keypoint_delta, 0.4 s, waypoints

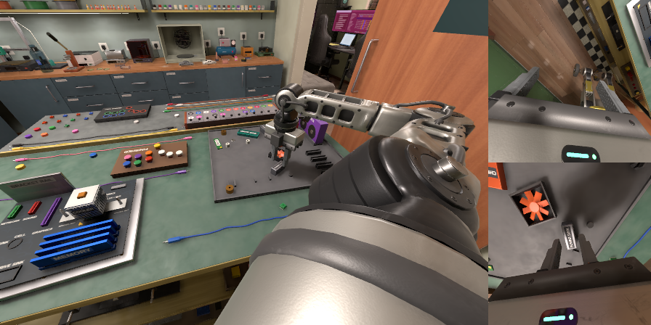R 119 379 469, 0 100 0, 72 0 -70, 34. L -499 121 -204, 0 100 0, 57 0 82, 110. Base. Head -55 40. Camera 438, 0 64 77, 100 0 0

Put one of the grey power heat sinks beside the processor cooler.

R500527499500499502499500501 L500500500
